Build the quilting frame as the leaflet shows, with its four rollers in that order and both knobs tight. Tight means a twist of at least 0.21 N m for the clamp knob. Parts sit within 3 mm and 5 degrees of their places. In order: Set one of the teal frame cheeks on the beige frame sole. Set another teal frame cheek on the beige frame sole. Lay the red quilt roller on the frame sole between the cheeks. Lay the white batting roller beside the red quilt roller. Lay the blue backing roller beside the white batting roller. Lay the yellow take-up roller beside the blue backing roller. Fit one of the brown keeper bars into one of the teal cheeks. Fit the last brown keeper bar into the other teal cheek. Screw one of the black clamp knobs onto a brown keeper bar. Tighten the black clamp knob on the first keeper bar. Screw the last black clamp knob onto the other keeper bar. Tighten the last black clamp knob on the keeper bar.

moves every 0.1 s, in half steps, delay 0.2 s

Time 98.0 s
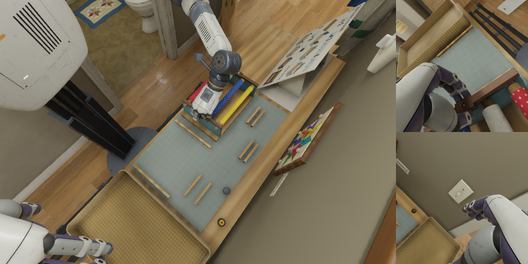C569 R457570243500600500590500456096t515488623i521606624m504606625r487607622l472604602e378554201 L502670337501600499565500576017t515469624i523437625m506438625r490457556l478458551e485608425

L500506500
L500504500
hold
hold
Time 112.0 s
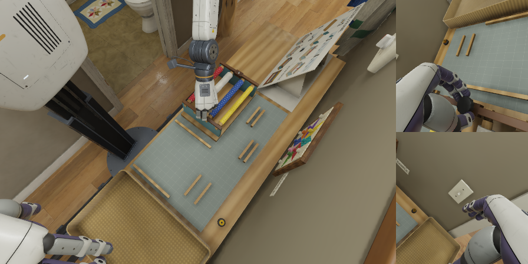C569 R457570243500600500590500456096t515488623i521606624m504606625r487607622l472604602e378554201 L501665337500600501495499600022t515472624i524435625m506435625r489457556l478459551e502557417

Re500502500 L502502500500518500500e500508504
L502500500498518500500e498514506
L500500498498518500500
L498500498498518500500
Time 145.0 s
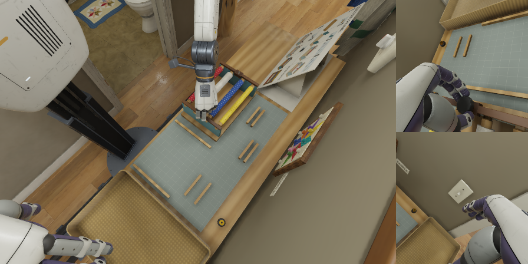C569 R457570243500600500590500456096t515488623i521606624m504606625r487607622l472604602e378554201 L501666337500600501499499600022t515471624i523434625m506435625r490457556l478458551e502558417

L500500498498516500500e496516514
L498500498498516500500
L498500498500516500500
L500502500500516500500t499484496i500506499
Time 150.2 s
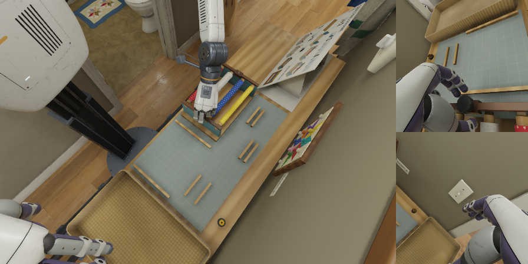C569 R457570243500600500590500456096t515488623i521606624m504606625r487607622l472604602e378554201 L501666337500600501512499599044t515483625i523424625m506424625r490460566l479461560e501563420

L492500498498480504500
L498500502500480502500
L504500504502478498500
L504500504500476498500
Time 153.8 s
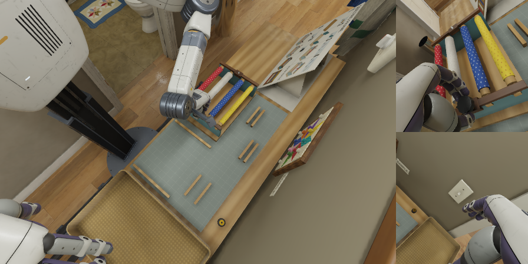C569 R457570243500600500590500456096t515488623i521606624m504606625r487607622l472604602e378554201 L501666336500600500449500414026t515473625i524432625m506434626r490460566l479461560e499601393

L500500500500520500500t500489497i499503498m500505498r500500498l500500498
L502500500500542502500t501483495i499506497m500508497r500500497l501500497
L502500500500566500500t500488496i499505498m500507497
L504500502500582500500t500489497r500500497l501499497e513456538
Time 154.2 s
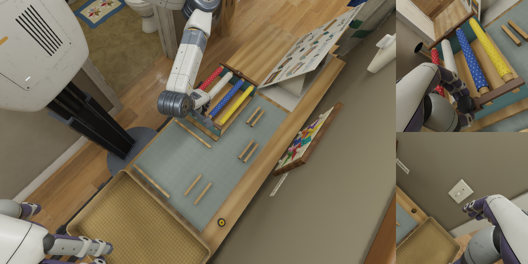C569 R457570243500600500590500456096t515488623i521606624m504606625r487607622l472604602e378554201 L501666336499600500436500423023t516471624i523433625m506434625r490460564l479461558e501599394

L502498502500588500500m500506498r500500497
L502498502500590500500i500505499l500500498
L502500500498592500500r500500497l500500498e501450564
L502500500498592500500t501487497m500506498l500500498
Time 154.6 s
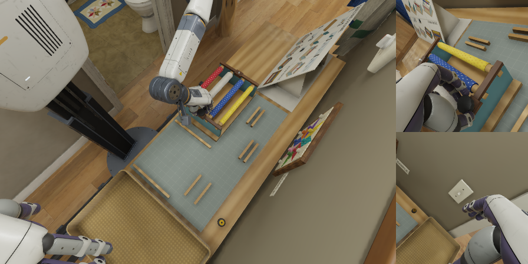C569 R457570243500600500590500456096t515488623i521606624m504606625r487607622l472604602e378554201 L501666337500600501404500473023t515472624i523433625m506434625r490460561l479460555e502590403

L502498500498592502500r500499497l500499498
L500500500500582502500t501485496i499505499m500507498l500499498
L502500500500568500500t501484495i499507498m500508497e489464550
L500500500498540500500t500483495r499499499l500499499
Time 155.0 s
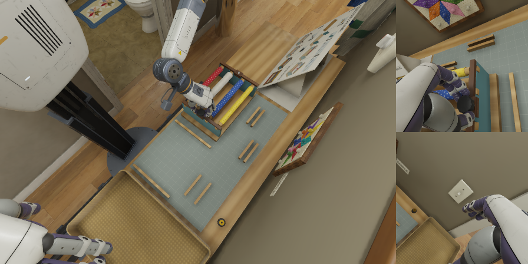C569 R457570244500600500590500456096t515488623i521606624m504606625r487607622l472604602e378554201 L501666337499600501404499528023t516472624i524433625m506435625r490459558l479460553e501583413

L500500500498516500500t500489497i499505499m500506498l500499499
L500500498r500499499
Lr500499499
hold
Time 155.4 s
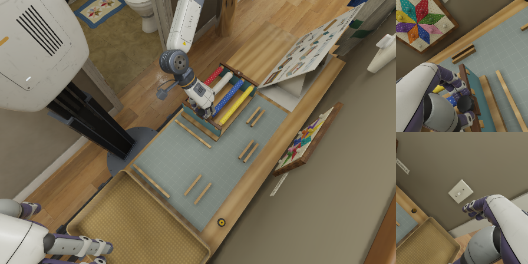C569 R457570243500600500590500456096t515488623i521606624m504606625r487607622l472604602e378555201 L501666337500600501414499551023t516471624i523433625m506434625r490458557l478458551e500578420

L502500500500504500500
L502500500500514500500
L500500500500524500500
L500500500500534500500
L500500500500540500500e488490526
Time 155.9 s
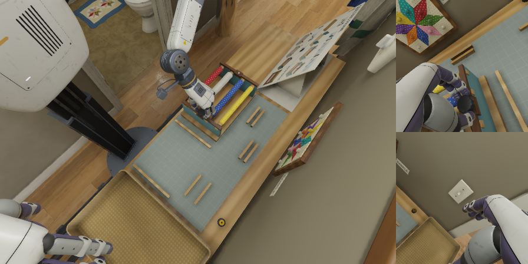C569 R457570243500600500590500456096t515488623i521606624m504606625r487607622l472604602e379555201 L501666337500600501416499554023t516472624i523433625m506435625r490458556l478458551e499578421

L500500500500542502500
L500500500498542502500
L500500500498540500500e492486520
L500500500498534500500e492494516
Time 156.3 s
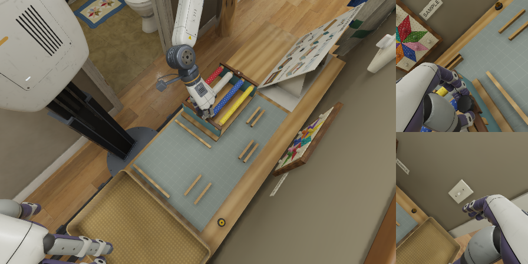C569 R457570243500600500590500456096t515488623i521606624m504606625r487607622l472604602e378554201 L501666337500600501433499574023t516472624i523433625m506434625r490458556l478458551e498575425

L500500500500524500500
L500500500500518500500
L500500498500514500500e500496500
L500500500500514500500
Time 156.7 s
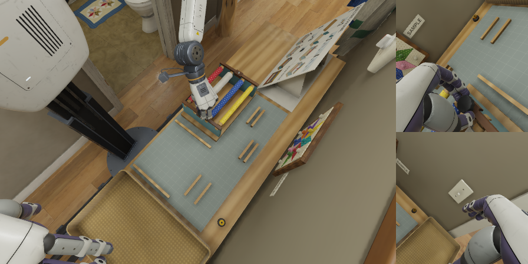C569 R457570243500600500590500456096t515488623i521606624m504606625r487607622l472604602e378555201 L501666337500600501452499588023t516471624i523433625m506434625r490458556l478458551e497573428

L500500500500514500500e498500502
L498500500500520500500e500494502
L498500500500528502500e502490498
L498500500500538502500t499489498r500499500e508476490
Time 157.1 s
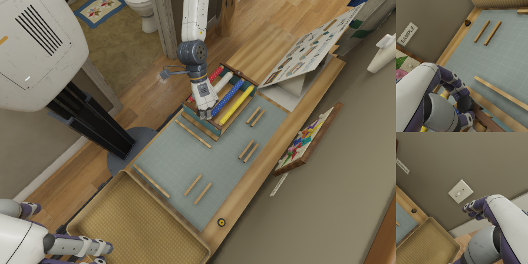C569 R457570243500600500590500456096t515488623i521606624m504606625r487607622l472604602e378554201 L501666337500600501461499592023t516471624i523433625m506434625r490458556l478458551e497572428

L498500498498542502500e516464474
L500500500498534500500
L500500500500520500500t499488497
L498500500500510500500t499486496i500507498m500507497e506488486
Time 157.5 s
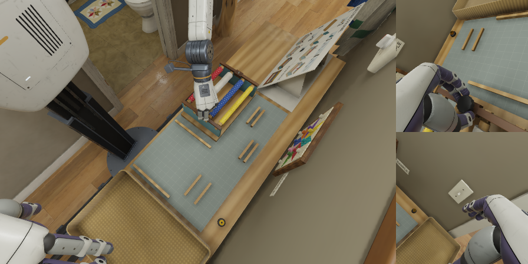C569 R457570244500600500590500456096t515488623i521606624m504606625r487607622l472604602e378554201 L501666337499600500487499599023t516472625i523433625m506434625r490457556l478458551e499565424

L498500498500506500500t499485495m500508497e504492492
L500500500500506500500t500484495i499508498m499509497e504492490
L500500500500506500500i499507498e504492490
L498500498500506500500e504490490
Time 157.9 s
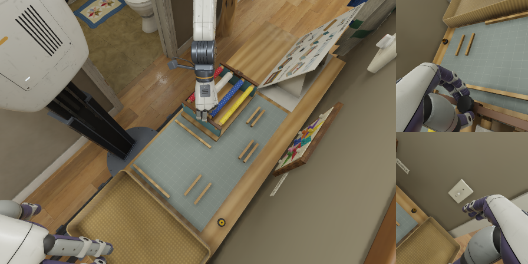C569 R457570243500600500590500456096t515488623i521606624m504606625r487607622l472604602e378554201 L501666337499600501494499600023t515471624i524434625m506434625r490457556l478458551e500563422

L498500498500504500500e506486484
L498500498500506500500e506484484
L500500500e506486482
L500500500500506500500e506484482
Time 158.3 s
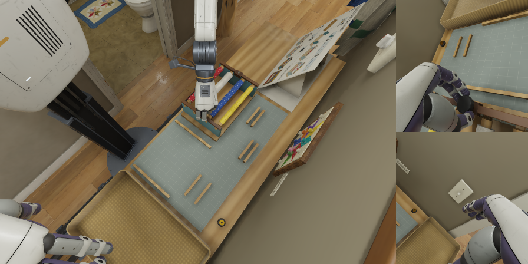C569 R457570243500600500590500456096t515488623i521606624m504606625r487607622l472604602e379555201 L501666337499600501498499600022t516471624i524434625m505435626r490457556l478458551e501560419

Le504490488
L500500500500506500500e502496494
L500500500500506500500e500502500
L500500500500506500500
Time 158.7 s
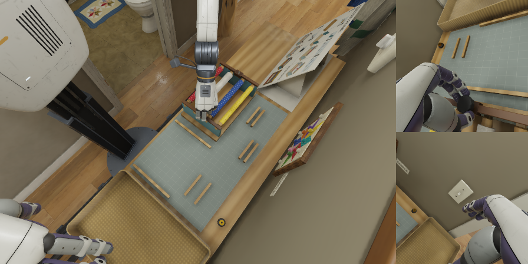C569 R457570243500600500590500456096t515488623i521606624m504606625r487607622l472604602e379554201 L501666337499600501501499600022t516471624i524434625m505435626r490457556l478458551e502558417

L498500500500506500500
L500500498500512500500
L500500498500522500500
Re500500500 L500500500498532500500e481568546
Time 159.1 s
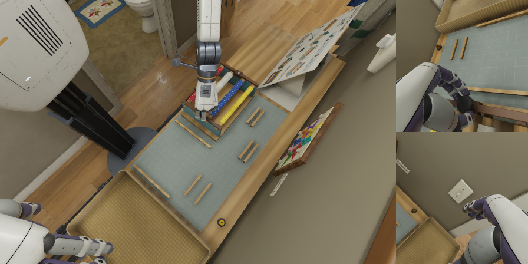C569 R457570243500600500590500456096t515488623i521606624m504606625r487607622l472604602e378554201 L501666337500600501505499600022t516471624i524434625m505435626r490457556l478458551e502559417

L498500500498538500500t498485496m501507497
L498500500498542500500t497490497i499505499m501505498
L498500498500542500500
L498500500500538500500t497489497
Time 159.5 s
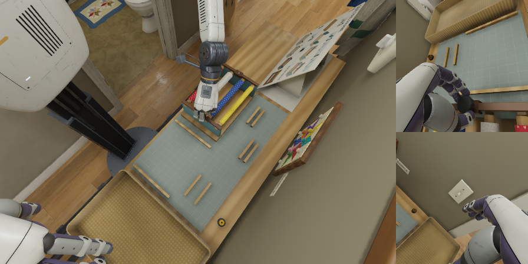C569 R457570244500600500590500456096t515488623i521606624m504606625r487607622l472604602e378554201 L501666337500600501524499597022t516471624i524434625m505435626r490457556l478458551e499569424

L498500500500530500500t498487496i499506498m500507497
L498500500500520502500t498485496
L498500500500516502500t498484495i499507498m500508497
L498500500500514500500
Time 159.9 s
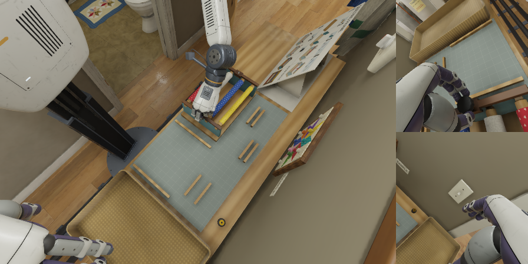C569 R457570243500600500590500456096t515488623i521606624m504606625r487607622l472604602e378554201 L501666337500600501548500588023t516472624i524434625m506435625r490457556l478458551e499574423

L500500500500496500500
hold
hold
hold
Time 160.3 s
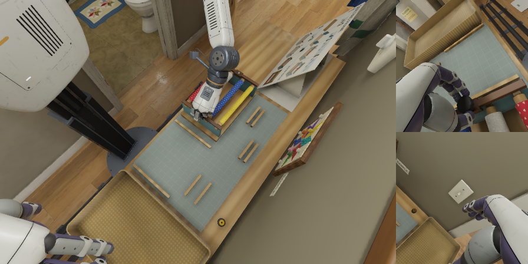C569 R457570243500600500590500456096t515488623i521606624m504606625r487607622l472604602e378554201 L501666337499600501553500585022t516472624i523434625m505435625r490457556l478458551e499575422

hold
Lt499490497i500504499m500505498
L498498500498500498500t500498500i500501500m500501500
Lt500501500i500498500m500498500
L500500500500498498500t500503500i500496500m500496500
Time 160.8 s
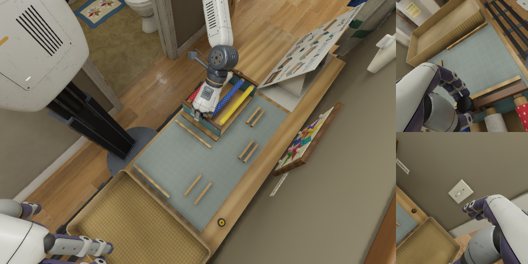C569 R457570243500600500590500456096t515488623i521606624m504606625r487607622l472604602e378554201 L501666337499600501551500586022t515472624i524434625m505435625r490457556l478458551e499575422

L500500500500496500500t500506500i500493500m500492500r500501501l500500501
L500500498500494500500t499510500i500492501m500491500r500502503l500502504
L500500500t499507500m501494500r500501503l500501503
Lr500501506l501502505
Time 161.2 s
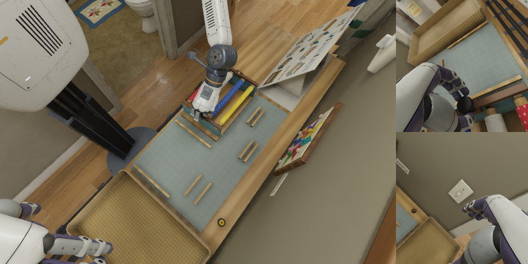C569 R457570243500600500590500456096t515488623i521606624m504606625r487607622l472604602e378554201 L501666337500600500550500587031t516475624i524430625m505430626r490457556l478458551e499575423

Lr500501505l500500503
Lr500500504l500500503
Lr500500502l500500502
Lt500495500i500507500m500506500r500501503l501501503
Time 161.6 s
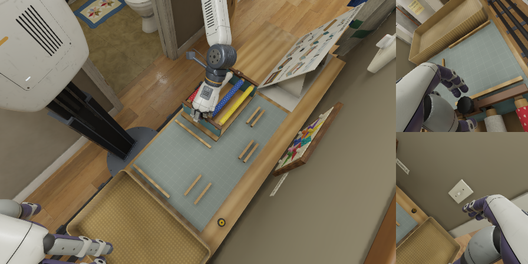C569 R457570243500600500590500456096t515488623i521606624m504606625r487607622l472604602e378554201 L501666337500600500548500588043t515482624i524424626m506424626r490459563l478460557e499575423

L502500498r500501502l501501502
L504500498t500495500i500507500m500506500
Lt500496500i500507500m500506500
Lt500496500i500507500m500506500
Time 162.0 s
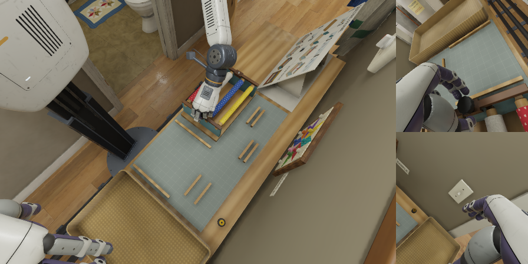C569 R457570243500600500590500456096t515488623i521606624m504606625r487607622l472604602e378554201 L501666337500600500548500588034t515478624i524431626m506430626r490460566l479461560e499575423

Lt500496500i500507499m500506499
Lt500501500i500502499m500506499
Lt500501500m500506500
Lt501493499i499504499m500502499
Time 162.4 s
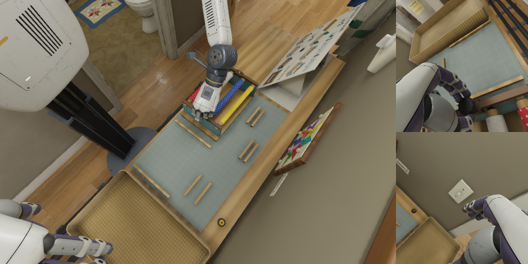C569 R457570243500600500590500456096t515488623i521606624m504606625r487607622l472604602e378554201 L502666336500600500548500588025t515476625i524436626m506437625r490460566l479461560e499575423

Lt502480495i498510498m500505497r500499498l500500498
L500502500t503473492i498512496m499508495r500500497l501500497
Lt502476493r500500497
Li498514495m499510496r500500497l501499497
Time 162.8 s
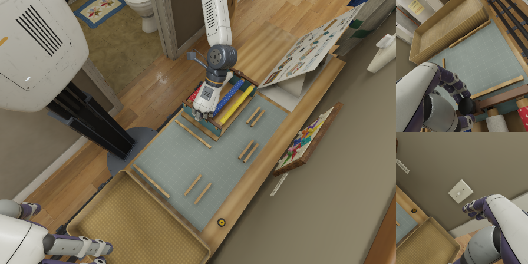C569 R457570243500600500590500456096t515488623i521606624m504606625r487607622l472604602e378554201 L502666336500600500548500588023t515475624i524437626m506438625r490459565l479461559e499575423

Lt503476493m500510496r500500497
Lr500500497l500500498
Lt503475492r500500497l500500498
Ll500500498
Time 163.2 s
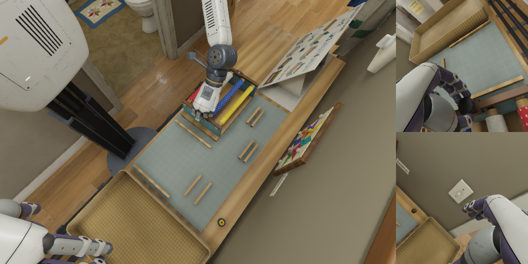C569 R457570243500600500590500456096t515488623i521606624m504606625r487607622l472604602e378554201 L502666336500600500548500588021t514474624i524438625m506439625r490460561l479460555e499575423

L500502500500502500500r500499497l500499498
L500502500500510500500i497514495l500499498
L500500500500520500500
L500500500500526502500t503472491i497516495m500511495r499499499l500499499
L500502500500528502500t503469489i497518494m499513494
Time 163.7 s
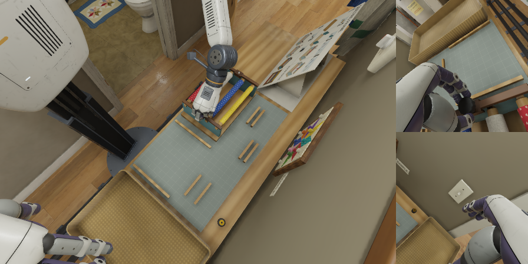C569 R457570243500600500590500456096t515488623i521606624m504606625r487607622l472604602e378554201 L502666336500600500552500586021t515474624i524437625m506439625r491459557l479459552e499575422

L500502500500528500500t502468488r499499499e510504476
L498502500500526500500i497519493r500499499
L500502500500518500500t499469488m500511495
L500502500
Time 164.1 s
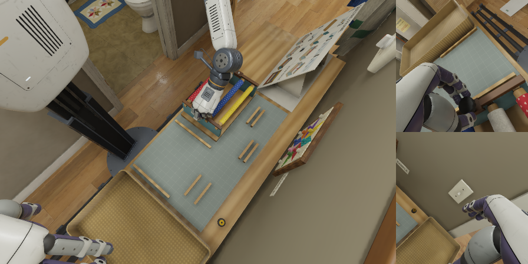C569 R457570243500600500590500456096t515488623i521606624m504606625r487607622l472604602e378554201 L502666336500600500567500574020t518473624i523437626m505440624r490458556l478459551e501576418

hold
hold
L500502500500506500500t497470489m501511495r500499500
L500502500500512500500
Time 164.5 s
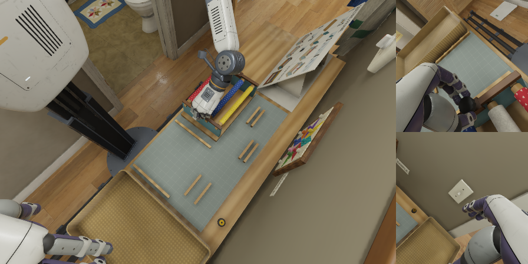C569 R457570243500600500590500456096t515488623i521606624m504606625r487607622l472604602e378554201 L502666336500600500571500571020t518473624i523436626m505440625r490458556l478459551e501577418

L500502500500516500500
L500502502500516500500
Lt496469489
hold
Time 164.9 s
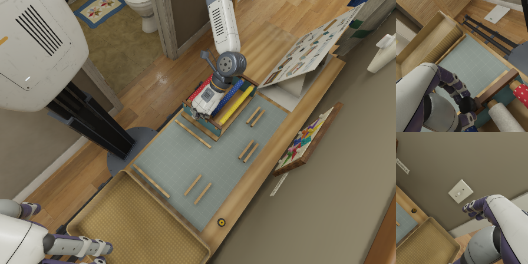C569 R457570243500600500590500456096t515488623i521606624m504606625r487607622l472604602e378554201 L502666336500600500576500565021t518473624i523437626m506440625r490457556l478459551e501577416

hold
L500502500500508500500t495469488
L500502500500512500500
L500502500500516500500
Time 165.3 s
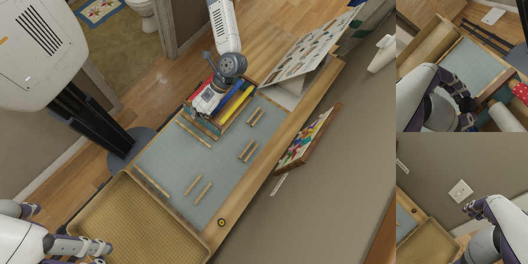C569 R457570243500600500590500456096t515488623i521606624m504606625r487607622l472604602e378554201 L502666336500600500578500563021t517474625i523437626m506440625r490457556l478459551e502578416

L500502500500514500500
L500502500500510500500
Lt494470488
hold
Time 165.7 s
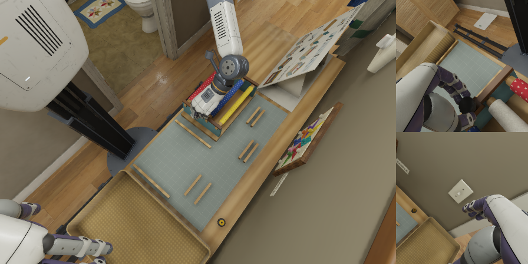C569 R457570243500600500590500456096t515488623i521606624m504606625r487607622l472604602e378554201 L502666336499600500583501556021t517474624i523437626m506440625r490457556l478459551e502578414

hold
L500502500500510500500
L500502500500518500500
hold
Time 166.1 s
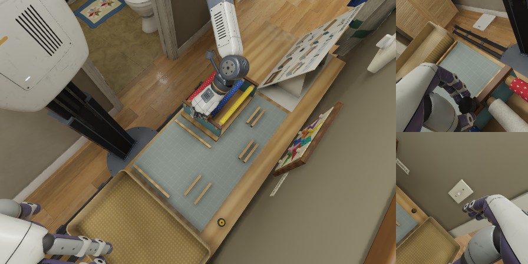C569 R457570243500600500590500456096t515488623i521606624m504606625r487607622l472604602e378554201 L502666336500600500584501555021t517474624i523437626m506440625r490457556l478459551e502578414

hold
Lt493470488m500510495
hold
hold
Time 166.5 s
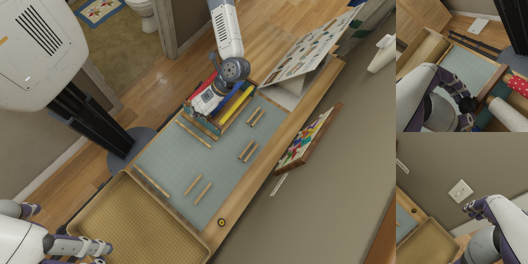C569 R457570243500600500590500456096t515488623i521606624m504606625r487607622l472604602e378554201 L502666336499600500587501549021t517474624i523437626m506440625r490457556l478459551e503579412

hold
L500502500500512498500e506494486
L500502500500518498500
L500502500500516500500
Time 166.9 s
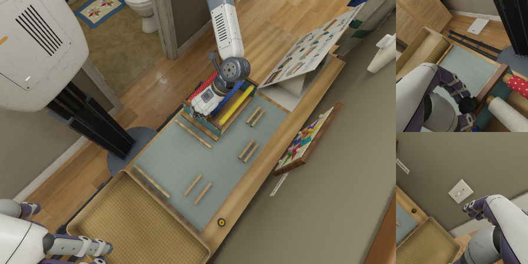C569 R457570243500600500590500456096t515488623i521606624m504606625r487607622l472604602e378554201 L502666336499600500587501548021t516473624i523437626m507439625r490457556l478459551e503579412

hold
hold
Lt493470489
hold
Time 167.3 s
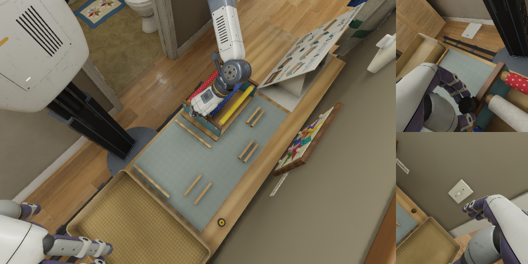C569 R457570243500600500590500456096t515488623i521606624m504606625r487607622l472604602e379555201 L501666336500600500591500541021t516473624i523437626m507439625r490457556l478459551e504578410

hold
Lt495484496i499510497m500505498
Lt501500500i500499500m500500501
L502502500t500502500i500498500m500498500
Lt500503500i500496500m500495500
Lt499508499i500489499m500488499r500501502l500501501
Lt499509499i500487499m500485500r500500504l500501504
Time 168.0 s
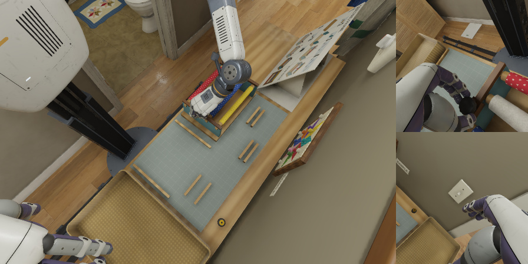C569 R457570243500600500590500456096t515488623i521606624m504606625r487607622l472604602e379555201 L501666336500600500591500541025t516476625i524435626m506438625r490457556l478459551e504578410

Lt499504500i500492500m500491501r500501504l500501503
Li500498500l501501505
Lt500498500i500502500r500503504l501501504
Lr500502504l501501504
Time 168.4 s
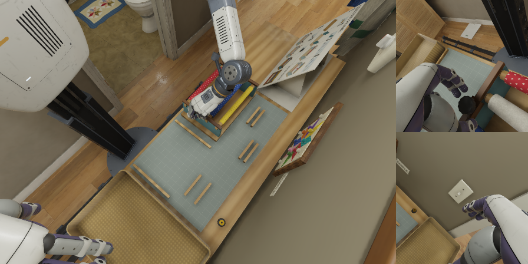C569 R457570243500600500590500456096t515488623i521606624m504606625r487607622l472604602e379555201 L502666336500600500591500541046t515484624i524423626m507424625r490458560l478460554e504578409

Lt500499500r500501505l500500502
Lr500500502l500500501
Lr500500502l500500501
L500496500
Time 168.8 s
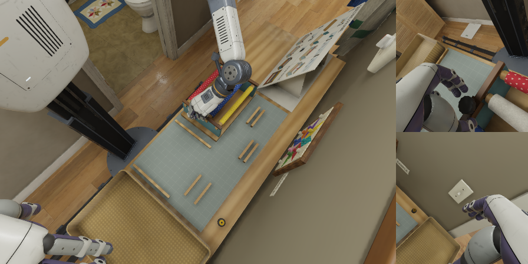C569 R457570243500600500590500456096t515488623i521606624m504606625r487607622l472604602e379555201 L502666336500600500591500541043t515482624i524425625m507424626r490460564l479461559e504578409

L500482500
L500466500
L500460500
L498462500
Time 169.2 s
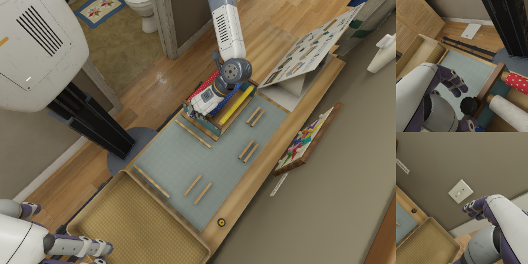C569 R457570243500600500590500456096t515488623i521606624m504606625r487607622l472604602e379555201 L502664336500600500591500541043t515482624i524425625m507424626r490460566l479461560e504578410

L500476500
hold
hold
hold
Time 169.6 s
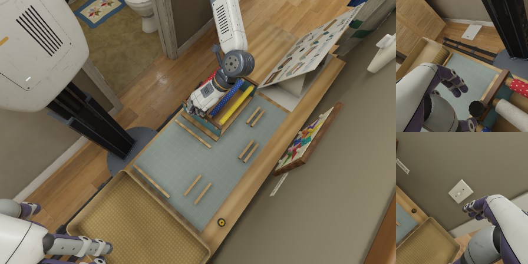C569 R457570243500600500590500456096t515488623i521606624m504606625r487607622l472604602e379555201 L502658336500600500591500541043t515482624i524425625m507424626r490460566l479461560e503574412

hold
Lt500501500i500498500m500501499
Lt500507501i499491502m499510495
Lt500518501i496483501m498523480
Lt500523500i495476499m499529461
Lt500522498i494480497m501520457
Lt500514497i495488497m501507473
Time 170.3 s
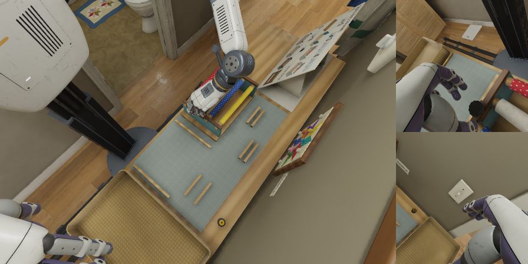C569 R457570243500600500590500456096t515488623i521606624m504606625r487607622l472604602e379555201 L502658336500600500591500541052t515494626i521411627m505443612r490460566l479461560e503574412

Lt500507498i497495498m501501489
Lm500500496
hold
hold
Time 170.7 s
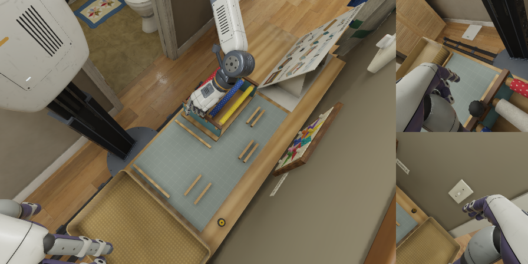C569 R457570243500600500590500456096t515488623i521606624m504606625r487607622l472604602e379555201 L502658336500600500591500541071t515511623i516395624m506456577r490460566l479461560e503574412

hold
L500498500
R500506500
R500514500e500514500 Le500500502
R500524500e500524500 Le500506504
R500528500e500530500 Le500514506
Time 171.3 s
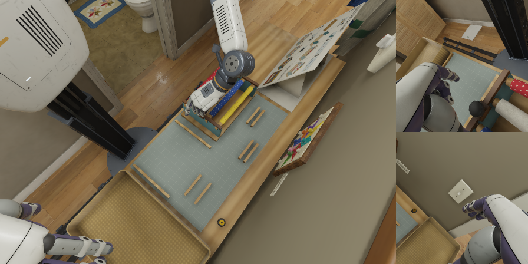C569 R457571243500600500590500456096t515488623i521606624m504606625r487607622l472604602e378556201 L502658336500600500591500541073t515512623i515394623m506456574r490460566l479461560e503574412

R500532500e500534500 L500498500e498518508
R500538500e500538500 Le498520508
R500542500e500542500 Le498522508
R500542500e500542500 Le498524508
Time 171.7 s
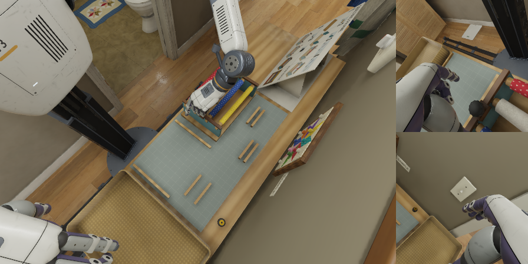C569 R457576243500600500590500456096t515488623i521606624m504606625r487607622l472604602e378560201 L502658336500600500591500541073t515512623i515394623m506456574r490460566l479461560e503577413

R500540500e500542500 Le498524508
R500536500e500538500 Le498522506
R500534500e500534500 Le498520506
R500528500e500528500 L500500500e498516504
